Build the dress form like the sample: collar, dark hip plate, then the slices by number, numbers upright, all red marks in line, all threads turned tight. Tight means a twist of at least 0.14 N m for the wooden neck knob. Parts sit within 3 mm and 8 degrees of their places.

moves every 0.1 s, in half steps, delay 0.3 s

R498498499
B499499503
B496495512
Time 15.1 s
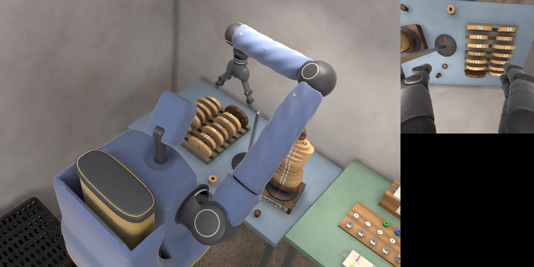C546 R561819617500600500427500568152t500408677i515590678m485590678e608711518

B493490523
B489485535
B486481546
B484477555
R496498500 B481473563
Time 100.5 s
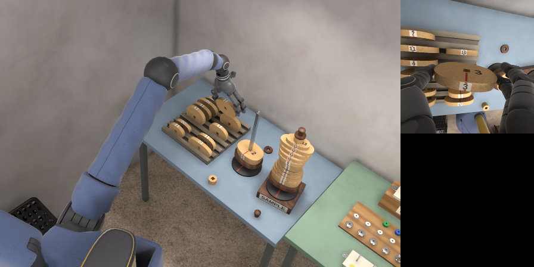C546 R559858640526596500573480434133t500422676i515583678m485572679e484734540

R497462501497504463500
R499464502497504463500
R503466503498502461500
R506466502496500460500
R506468500496498462500
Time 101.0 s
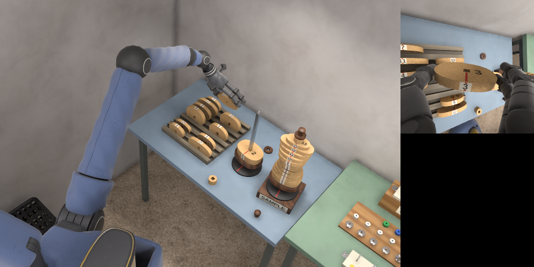C546 R559848640557582497558457431133t500422676i515583678m485572679e460729547

R508470501496496462500
R513470501496494462500
R516472498496492462500e456554536
R519474495496490462500e464552533
R523474490497488464500e464550531
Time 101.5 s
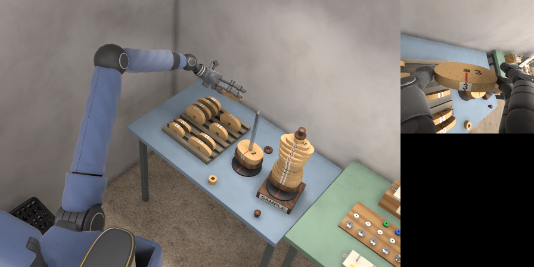C546 R562839641582557496541437434133t500422676i515583678m485572679e439736557

R527472487499486465500e468546528
R529470481500482466500e477538521
R534468473502480467500
R539466460506476472500
R541462449512474479500
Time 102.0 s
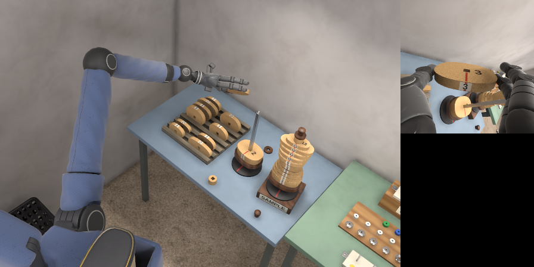C546 R568831640596527505524424440133t500422676i515583678m485572679e428745563

R537460437518472486500
R533458431524472494500
R528460427525472501500
R524460428528474506500
R521462429528478511500
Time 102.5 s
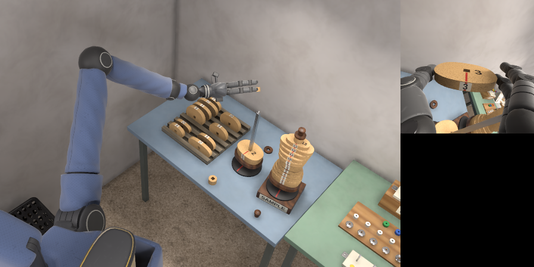C546 R577822628596506528523426437133t500422676i515583678m485572679e424743562

R519462430529480513500
R514462430528480515500
R512462430528482515500e533454466
R512464432528484517500
R511466433530484518500e514478482
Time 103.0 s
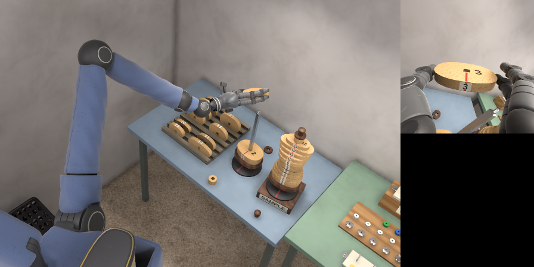C546 R582812610587503550544447427133t500422676i515583678m485572679e427730553

R508466436529484520500e487514510
R504466439527484519500e477536532
R504468446523486518500e492528525
R506474453520490514500e513514511
R503482469512494509500e516506504
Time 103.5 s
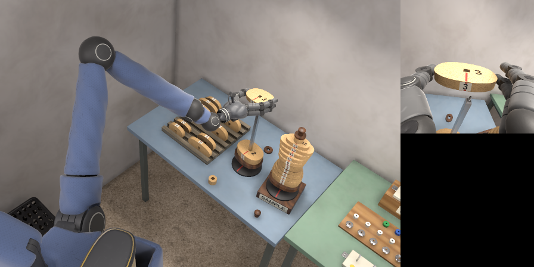C546 R584803594578501563561477425133t500422676i515583678m485572679e430722547

hold
hold
hold
hold
hold
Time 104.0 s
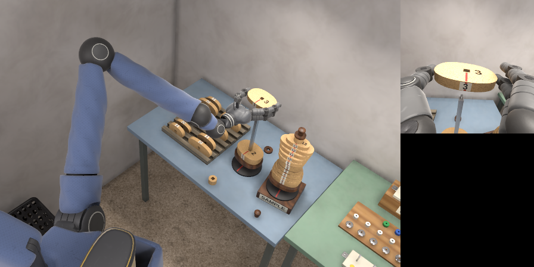C546 R585799586573500568568491427133t500422676i515583678m485572679e429725550

R502496494
hold
R501498496
hold
hold
hold
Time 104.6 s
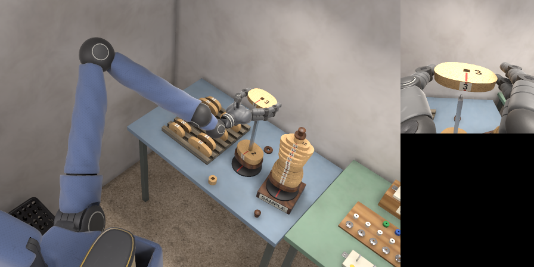C546 R585799586574500568567491427133t500422676i515583678m485572679e429725550

R500516500
R499538502501498498500
R499554502
R500556500
R500546500
R499538497e539504498
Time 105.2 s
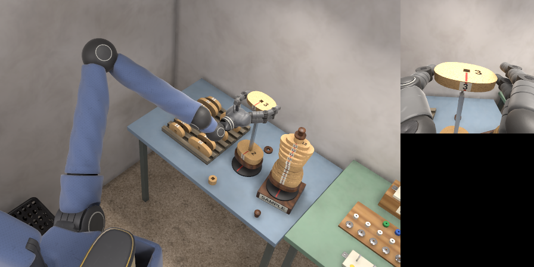C546 R585804586573500568568490427133t500422676i515583678m485572679e431726551

R499528497e534502496
R500518496e524504499
Re514506501
R501500498
hold
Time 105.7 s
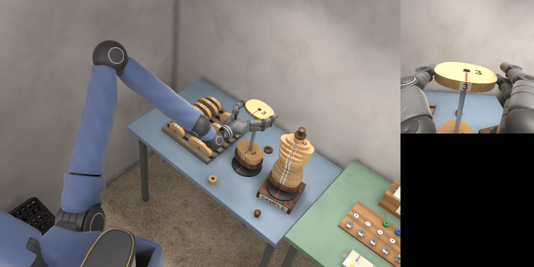C546 R585816587573499568568490427133t500422676i515583678m485572679e440728551

hold
R498518499
R498546499
R501572498
R503588499e579538512
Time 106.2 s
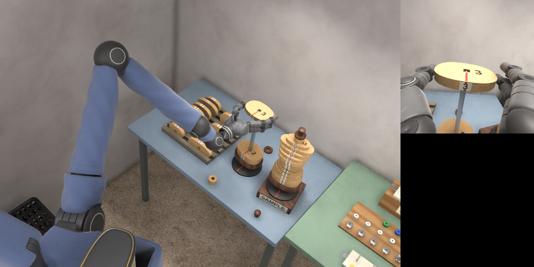C546 R585817587573499568568490427133t500422676i515583678m485572679e441729551

R501596498e573566528
R500598500e571582534
R500596500e573590533
R501594498e572602535
R503594499e565620538
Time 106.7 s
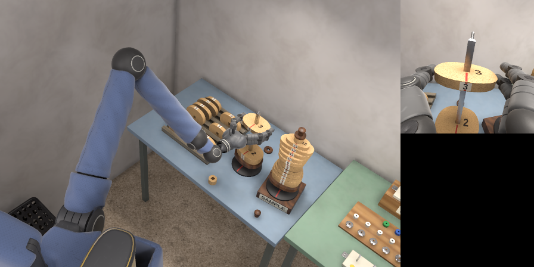C546 R585839587573500569568490428133t500422676i515583678m485572679e455736554

R500594500e548638542
R500588500e537634538
R499580502e521628534
R498558499e498608532
R500538500e486588525
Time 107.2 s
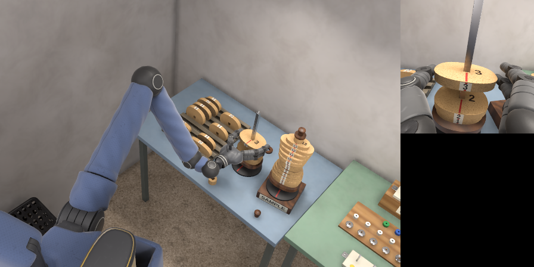C546 R585865587573501569568490428133t500422676i515583678m485572679e469763564

R501516498e488554515
Re493524506
hold
hold
R484488485498502499500t500508502m500487502e491498501
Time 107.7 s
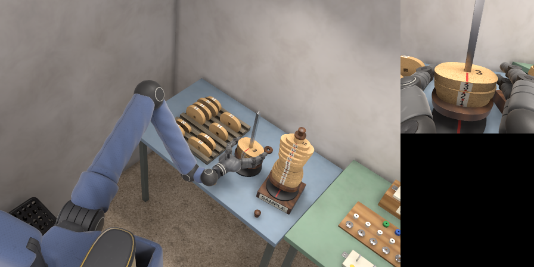C546 R585877587573500569568490428132t500423676i515583678m485573679e470786570

R469480475494504498500t500503501m500496501e480484503
R458478475486508497500t500499500i500501500m500501500e468440498
R455482484477512498500t500496499i500503500m500501500e455408489
R456488498470514499500t500494499i500504500m500503500e445388481
R460494510470514501500t500493500m500506500
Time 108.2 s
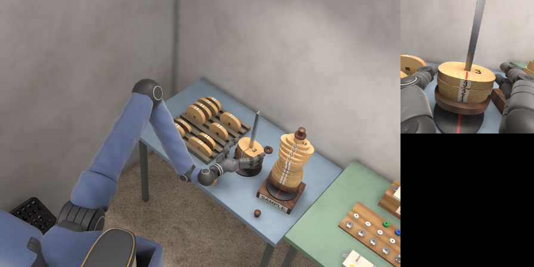C546 R581875584574502567567487427131t500425677i515583678m485574679e468784571

R460494521469512507500i500499500m500506499
R458490531467512513500i500496500m500505499
R454486540467512519500t500499500i500497500
R456484552467510524500
R460482559472506528500e476400441
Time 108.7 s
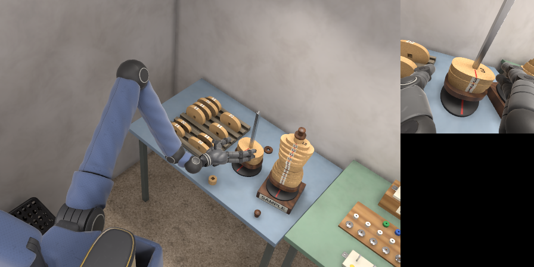C546 R571874586581518556558469425144t500416677i515585678m485581679e456758566

R463484567475506531500e493414441
R468484571478504534500e506430446
R469482574481504538500
R471482575483502538500
R472484577485502537500
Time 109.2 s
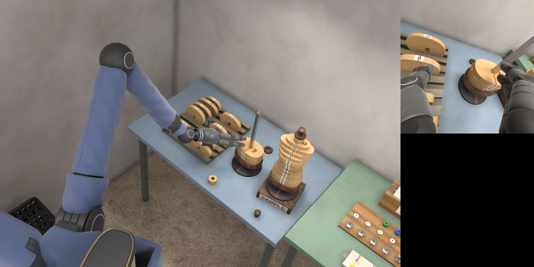C546 R560871602578548542560463429145t500415676i515583678m485583678e445731552

R475486576487502538500
R477488577489502539500
R477488577491502539500
R476490579492500538500
R473492580490500537500
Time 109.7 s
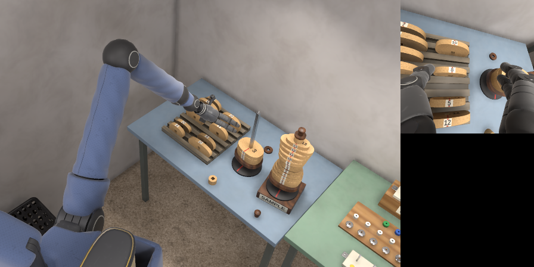C546 R552869623557576531569476432145t500415676i515583678m485583678e451720542

R473496580490500537500
R471500581488500536500
R467506579486498535500
R461514579484496535500
R454522574479496531500
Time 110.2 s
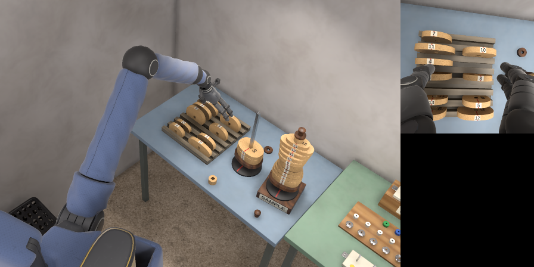C546 R544868645529593523574494433145t500415676i515583678m485583678e467724541

R454526564478494524500
R457528545479492515500
R469520524486494508500
R484508507495498502500
hold
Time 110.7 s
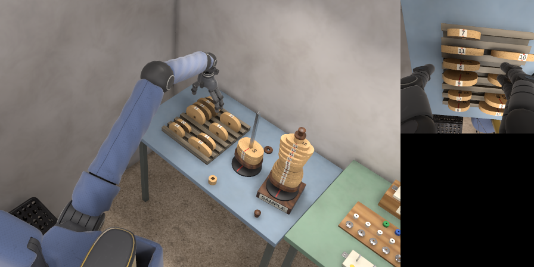C546 R533874664502600505577501436145t500415676i515583678m485583678e479747551

R500496496500500500500
R501498498
hold
R501504498t500503500i500499500m500499500
R499516497t500507502i500495502m500495502
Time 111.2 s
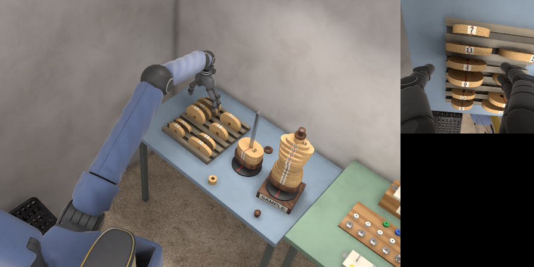C546 R530876666500600500578500437145t500415676i515583678m485583678e479755556

R499530497t500502500i500497500m500498500
R501540498t500503501i500496501m500497501
R501544498t500511502i500491502m500491502
R499544497t500500499i500500499m500501500
R499542497t500505501i500495501m500495501
